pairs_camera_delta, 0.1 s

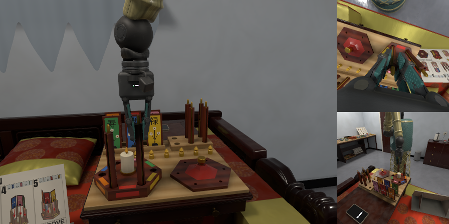R -75 46 541, 1 97 25, -99 5 -15, 19. Base. Camera 599, -1 -97 -25

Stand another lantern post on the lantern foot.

position x=+0 y=+11 z=+2 rotation rx=+0.1 ry=+0.0 rz=+0.0 grip=-9 | base forward=+0 left=+0 turn_left=+0.0
